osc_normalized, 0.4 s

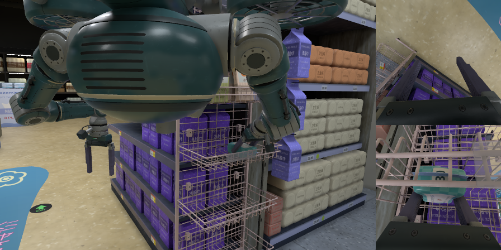R 544 -176 657, 59 41 -70, -58 82 0, 56. L 296 321 601, 0 0 -100, 0 100 0, 80. Camera -444 -187 913, 96 23 -16, 24 -97 2

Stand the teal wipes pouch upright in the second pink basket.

[-0.018, -0.018, 0.117, 0.059, -0.093, 0.005, -0.35, 0.000, 0.000, 0.000, 0.000, 0.000, 0.000, -1.00]
